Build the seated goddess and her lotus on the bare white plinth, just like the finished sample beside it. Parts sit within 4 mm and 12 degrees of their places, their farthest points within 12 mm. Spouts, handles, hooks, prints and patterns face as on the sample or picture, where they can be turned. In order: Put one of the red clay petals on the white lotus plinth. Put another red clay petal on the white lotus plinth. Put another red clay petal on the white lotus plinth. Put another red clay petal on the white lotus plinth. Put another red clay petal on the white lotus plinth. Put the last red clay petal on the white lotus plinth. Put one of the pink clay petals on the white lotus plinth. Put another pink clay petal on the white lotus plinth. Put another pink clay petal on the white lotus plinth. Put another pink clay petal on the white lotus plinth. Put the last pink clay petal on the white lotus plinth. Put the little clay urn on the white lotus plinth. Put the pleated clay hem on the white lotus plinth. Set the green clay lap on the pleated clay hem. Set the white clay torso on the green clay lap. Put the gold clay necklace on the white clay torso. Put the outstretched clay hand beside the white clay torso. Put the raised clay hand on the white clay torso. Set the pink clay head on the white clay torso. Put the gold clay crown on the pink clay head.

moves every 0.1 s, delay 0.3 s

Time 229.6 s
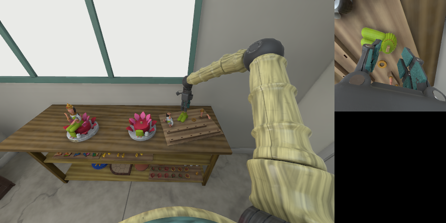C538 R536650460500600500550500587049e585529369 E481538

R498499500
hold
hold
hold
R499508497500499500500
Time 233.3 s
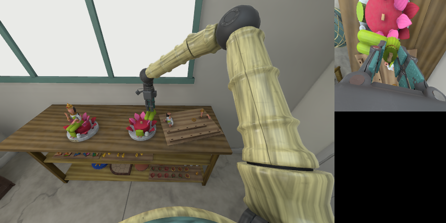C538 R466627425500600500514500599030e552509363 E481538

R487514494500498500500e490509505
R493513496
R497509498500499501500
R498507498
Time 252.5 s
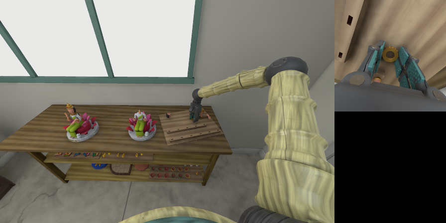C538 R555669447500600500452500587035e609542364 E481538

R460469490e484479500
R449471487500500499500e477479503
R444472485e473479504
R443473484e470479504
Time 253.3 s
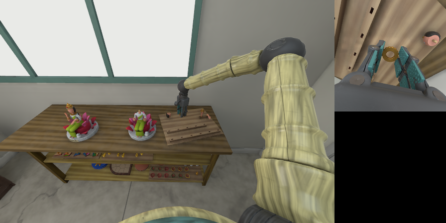C538 R524647438501600500452500588035e597528364 E481538

R442472485e466484501
R443473485e465485500
R443473485501500500500e463485499
R443474485e463487498
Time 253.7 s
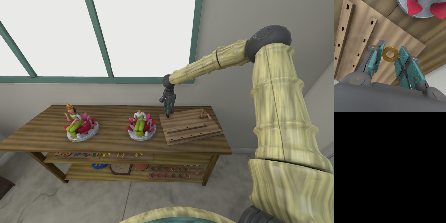C538 R495635431501600500452500587035e578518366 E481538

R444474485
R448476486
R455480488
R464487491500500501500
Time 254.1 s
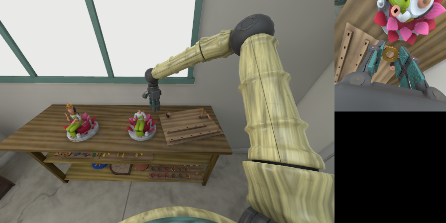C538 R474624425501600501452500588035e566513365 E481538

R473493493e483501501
R481500495
R487506496
R492508497
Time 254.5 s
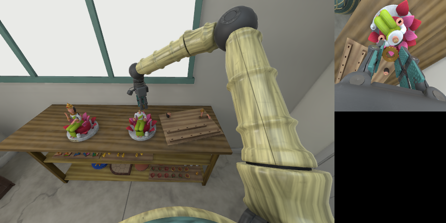C538 R454617420500600501452500588035e549510364 E481538

R495507499
hold
R500501500
hold
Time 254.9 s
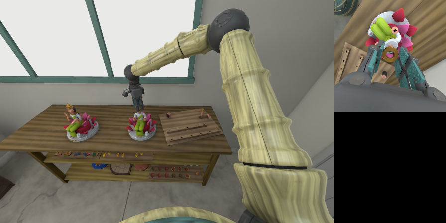C538 R450619418500600501452499587035e546511365 E481538

hold
hold
R500502499499500500500
R501504499499500501500
R501505499499500501500
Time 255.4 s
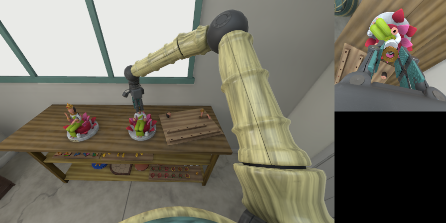C538 R450620418500600501452499587035e546511365 E481538

R500505499
R499505500
R499506500
R500506500
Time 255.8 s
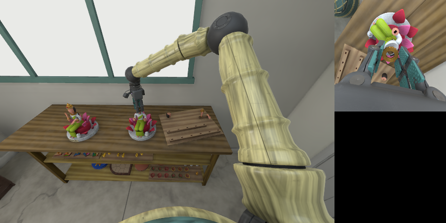C538 R450622418499600499452500587035e546512365 E481538

R501505500
R500505499
R500505499
R500506500
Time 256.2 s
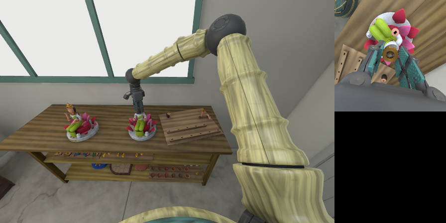C538 R450624418499600499452500587035e546514366 E481538

R500506500
R500506500
R500505499
R499505499
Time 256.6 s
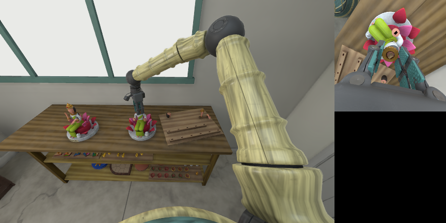C538 R450627418499600499452500588035e545515367 E481538

R500500500
R500500500
hold
hold
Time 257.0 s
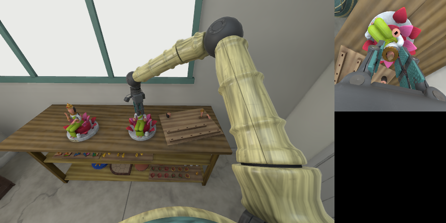C538 R450628418499600499452500587035e545515367 E481538

hold
hold
R499500500500500500510
hold
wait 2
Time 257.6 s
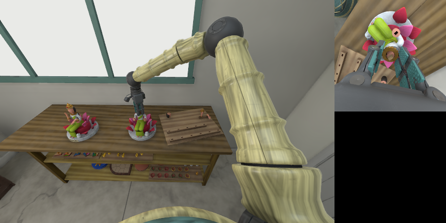C538 R450628418499600499452500588035e545515367 E481538

R500498499
R503490500500501500500
R508481502500503500505
R524482505500510499500
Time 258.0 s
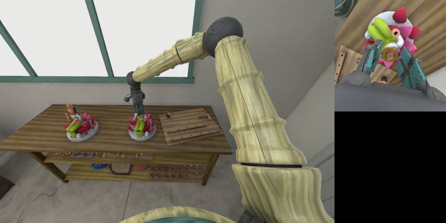C538 R450628418499600499452500587045e545515367 E481538

R543490509501517498500
R556500513501521498500e532489493
R561507515500523498500e533494495
R562512515500524497500e530496495
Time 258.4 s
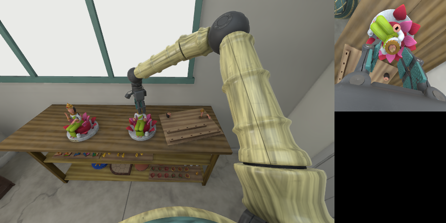C538 R455622419500600500458500591050e549511365 E481538

R562513515500524497500e527497494
R562512514500524497500e526498495
R562511515500524497500e525499495
R562512515500524497500e523501496
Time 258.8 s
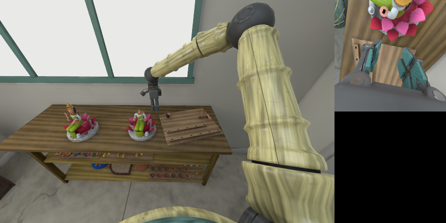C538 R484626426503600500495500600050e565507361 E481538

R562513514499524496500e522503497
R562512514499524496500e521504498
R562512515499524497500e521506498
R561512514499523497500e521508499
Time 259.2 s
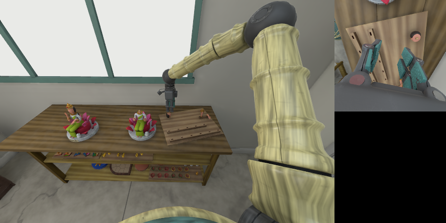C538 R512631433506600498532500595050e577508359 E481538

R562512514499524497500
R562512514498524498500
R562512515498524498500
R560512514498523497500e519516502
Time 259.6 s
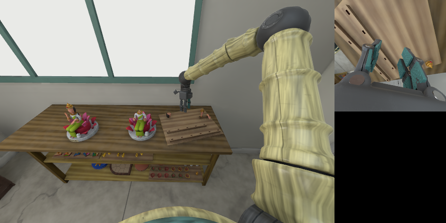C538 R539636440508599493563500577050e586511359 E481538

R559512514498523497500e519518503
R553511512499521498500e517518503
R545510511499517499500
R533511507499512499500
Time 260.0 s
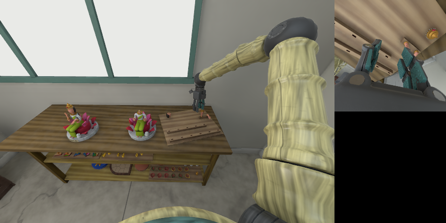C538 R563641446507599487585501553050e593516359 E481538

R521512505500509499500
R511511502500505499500
R506508501500502499500
R503504501500501499500
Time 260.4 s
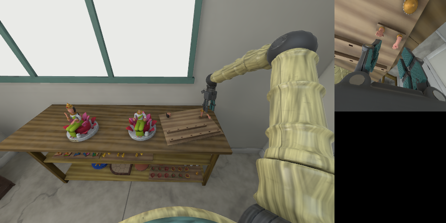C538 R583646451504599483596501529050e599524361 E481538

hold
hold
hold
R499499499
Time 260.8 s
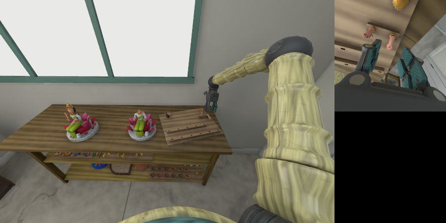C538 R587650452504598483597500524050e600527362 E481538

hold
R498499499
hold
R499499499
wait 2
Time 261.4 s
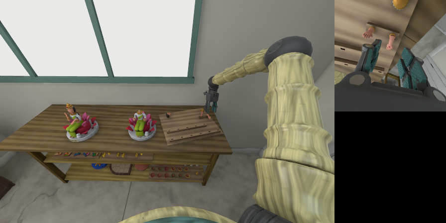C538 R586650451504598483597500524050e600527362 E481538

R499507499500500501481
R499515499500499501500
R499520499
R499520499
R499516499
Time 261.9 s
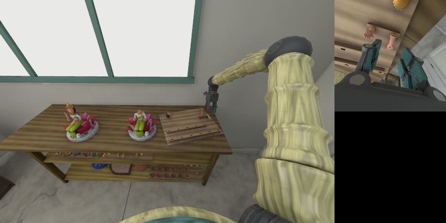C538 R586652451504598483597501524036e600529363 E481538

R499511499
hold
hold
R499499500501500501469
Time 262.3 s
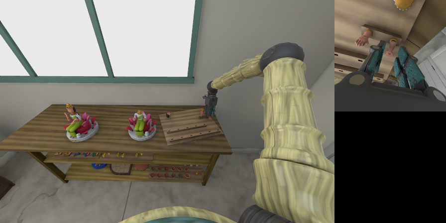C538 R586660451504598483597501525031e599532365 E481538

hold
R500500499500500500500
hold
hold
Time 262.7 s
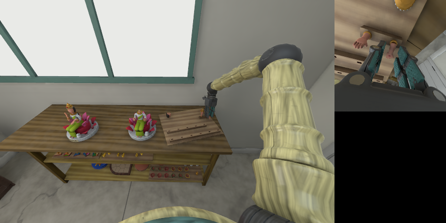C538 R586661451503599483597501525028e599533365 E481538

hold
R500498499
R500496499
R499494499
R499493499
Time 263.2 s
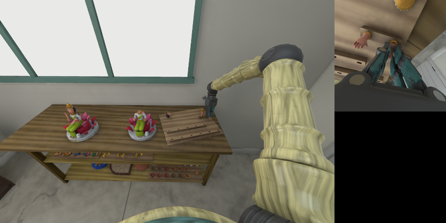C538 R586661451503599483597501525012e599533365 E481538

R499492500e504497497
R499492500
R500494500
hold
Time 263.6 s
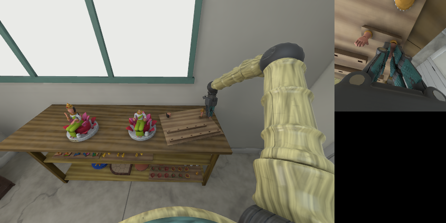C538 R586659451503599483597501525012e599532365 E481538

hold
hold
hold
R496488498
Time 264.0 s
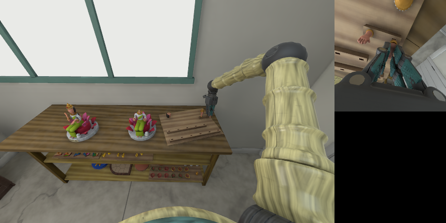C538 R586657451503599483597501525012e600531364 E481538

R491476497
R482465494500501500500
R471460490500502500500
R457466485499503499500e484471491
R447476481498504499500e478476495
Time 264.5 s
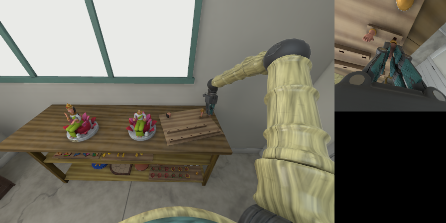C538 R584653450503599483597501525012e600528362 E481538

R442484480498504500500e474479497
R440488480499504500500e472481498
R440489479499504500500
R439489479499504500500
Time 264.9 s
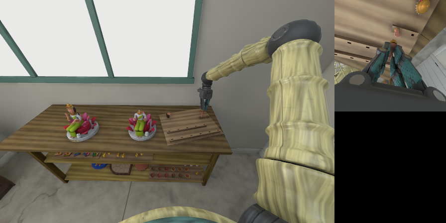C538 R568639445503598483598500520012e593515359 E481538

R439489480499504500500
R439489479498505501500e470487499
R441490479498505501500e472489498
R441490480499504500500e469489497
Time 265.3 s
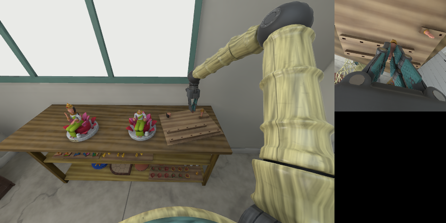C538 R538633434503598481599500513012e575505357 E481538

R440490480499504500500
R439489480499504501500
R440489479499504501500
R441489479499504500500e466493495
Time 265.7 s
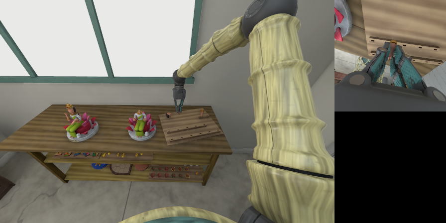C538 R512629425502598479600500507012e561500356 E481538

R441490480499505500500e466495496
R442490481499505500500e466496495
R446491482499504501500
R454494484499503501500
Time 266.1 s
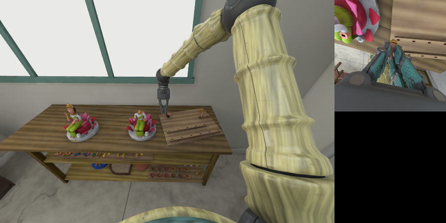C538 R489625417500598478600500502012e549497355 E481538

R466500488
R476506492500502501500
R486511495
R493512497
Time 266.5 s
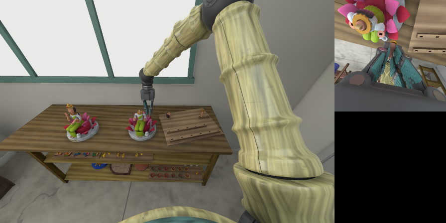C538 R466622409499597476600500495012e535496352 E481538

R498511499
R499508500
R500504500
hold
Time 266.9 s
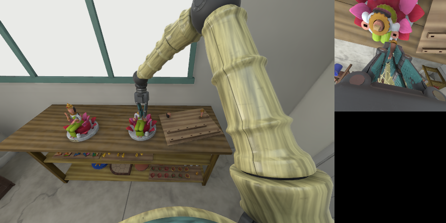C538 R459626407498597476600501494012e529498353 E481538

hold
hold
hold
R500500500
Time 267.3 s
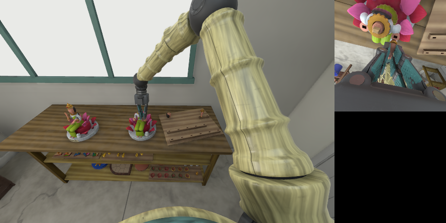C538 R459628407498597476600501494012e528499354 E481538

R501500500
hold
R500500500
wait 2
R500501501
R501502502
R501504503
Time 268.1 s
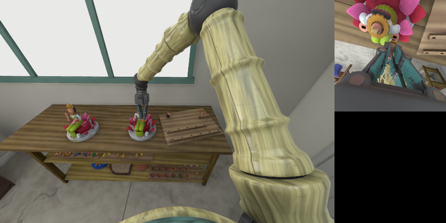C538 R459628407498597476600501494012e529499354 E481538

R501505502
R501505501
R500505500501501500500
R500505499502501501500
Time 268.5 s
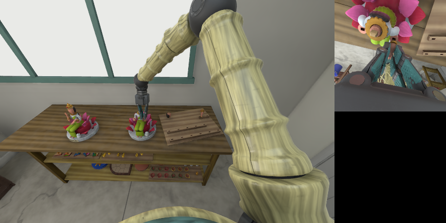C538 R459630408498597476600501494012e528500354 E481538

R500505499502500502500
R501506499502500502500
R501506499502500502500
R500506499
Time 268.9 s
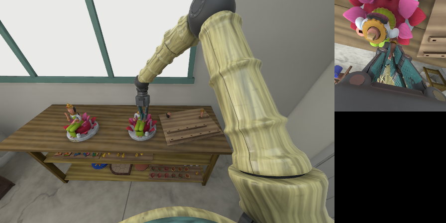C538 R460632408496598479600502493012e529500355 E481538

R500506499500500501500
R500507499
R500507500
R500508500
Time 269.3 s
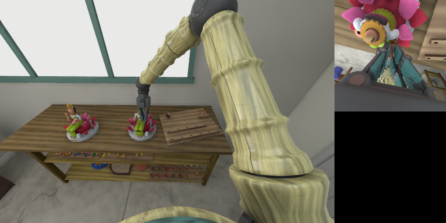C538 R460634408494598481600505493012e529500355 E481538

R499501501500500500500
hold
R500501500
hold
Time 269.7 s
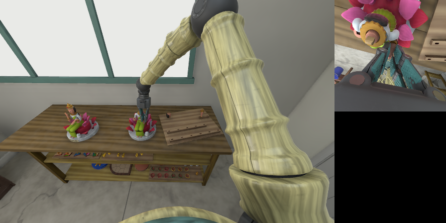C538 R460635408493598481600506493012e530500355 E481538

hold
R499501500499500499500
R499501500499500499510
R500501500499500499506
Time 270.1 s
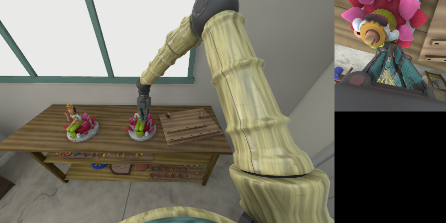C538 R460635408493598481600506493012e530500355 E481538

hold
R499500499500500500500
hold
R500492499
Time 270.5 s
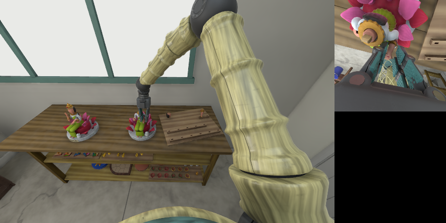C538 R460635408494598480600505493018e530501355 E481538

R500482500500500500532
R508472503500496500500
R519468508501490500500
R535478515502483500500
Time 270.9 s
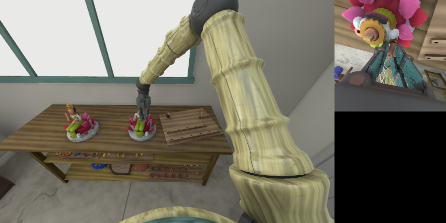C538 R460633407494598480600505493018e530500355 E481538

R549496520503476500500e537502507
R557509523503472500500e541510512
R559513524503471500500e541512511
R558513523503471500500e541513509
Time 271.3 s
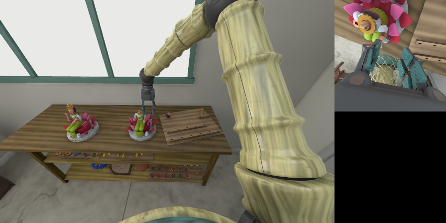C538 R474623414498598483598505518050e543495353 E481538

R557512523503471500500e541513508
R558513524503470500500e543514506
R558513524503471501500e545515504
R557513523503471502500e547517502
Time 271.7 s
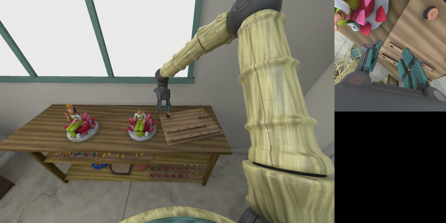C538 R496627422504599487584504554050e556499357 E481538

R557512523503471502500e548519501
R557513523503471502500e548522500
R557513523502471502500e548524498
R555512522502472502500e546525497
